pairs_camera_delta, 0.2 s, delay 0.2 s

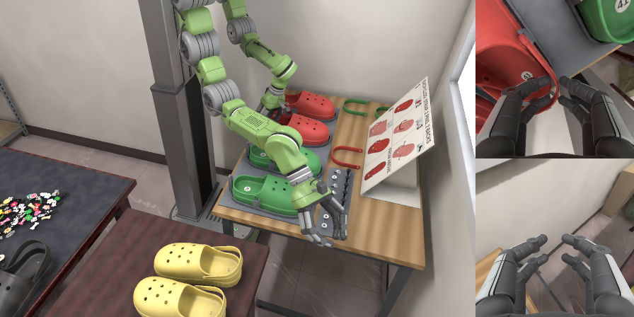R 225 190 830, 45 89 -11, -87 40 -30, 21, tips 18 -19 147, 18 19 147, -18 19 147, -18 -19 147. L 116 -153 1418, -19 66 72, -83 28 -48, 11, tips 19 14 145, 18 -13 145, -18 -14 146, -18 14 145. Base. Camera 898, -3 -75 -66

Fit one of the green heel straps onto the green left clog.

R: position x=+0 y=+0 z=+0 grip=+1 thumb thumb_x=+0 thumb_y=+0 thumb_z=+0 index index_x=+0 index_y=+0 index_z=+0 middle middle_x=+0 middle_y=+0 middle_z=+0 ring ring_x=+0 ring_y=+0 ring_z=+0 | L: position x=-1 y=-4 z=-3 grip=+4 thumb thumb_x=+0 thumb_y=+2 thumb_z=+1 index index_x=+0 index_y=-2 index_z=+1 middle middle_x=+0 middle_y=-1 middle_z=+1 ring ring_x=+0 ring_y=+2 ring_z=+1 | base forward=+0 left=+0 turn_left=+0.0
